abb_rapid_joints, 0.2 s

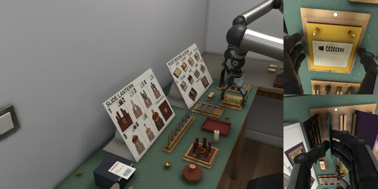R joints 120 37 -128 107 -65 17 -24, 520 -231 121, 0 0 -100, -100 1 0, 0, tips 0 -9 145, 23 7 146, 0 7 147, -23 6 147. L joints 104 1 -118 100 -62 10 7, 439 -31 30, -3 2 -100, 100 -1 -3, 112, tips 0 66 144, 23 -64 147, 0 -64 147, -23 -64 147. Torso joints 709. Base. Camera 213 1349 785, 47 -75 -47, -86 -51 -5
T_ROB_R: MoveAbsJ [120.0,37.5,-127.8,107.4,-65.4,16.6,-23.8], vmax, fine, tool0;
T_ROB_R: g_MoveTo 0.0;
T_ROB_R: Set_thumb [0.0,-9.4,144.9];
T_ROB_R: Set_index [23.0,7.4,146.0];
T_ROB_R: Set_middle [0.0,6.8,146.8];
T_ROB_R: Set_ring [-23.0,6.4,147.1];
T_ROB_L: MoveAbsJ [103.7,1.3,-117.6,100.3,-61.7,10.3,7.4], vmax, fine, tool0;
T_ROB_L: g_MoveTo 112.4;
T_ROB_L: Set_thumb [0.0,66.3,144.4];
T_ROB_L: Set_index [23.0,-64.1,146.5];
T_ROB_L: Set_middle [0.0,-63.8,146.8];
T_ROB_L: Set_ring [-23.0,-63.8,146.7];
Set_torso [709.0];
Set_base [0.0,0.0,0.0];

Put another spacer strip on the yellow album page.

T_ROB_R: MoveAbsJ [120.0,37.5,-127.8,107.5,-65.4,16.5,-23.8], vmax, fine, tool0;
T_ROB_R: Set_thumb [0.0,-4.6,142.7];
T_ROB_R: Set_index [23.0,6.6,146.1];
T_ROB_R: Set_middle [0.0,4.4,145.6];
T_ROB_R: Set_ring [-23.0,3.2,146.1];
T_ROB_L: MoveAbsJ [104.4,1.6,-117.0,100.8,-62.2,10.9,7.6], vmax, fine, tool0;
T_ROB_L: g_MoveTo 112.8;
T_ROB_L: Set_thumb [0.0,66.5,144.6];
T_ROB_L: Set_index [23.0,-64.4,146.4];
T_ROB_L: Set_middle [0.0,-63.4,146.7];
T_ROB_L: Set_ring [-23.0,-63.5,146.6];
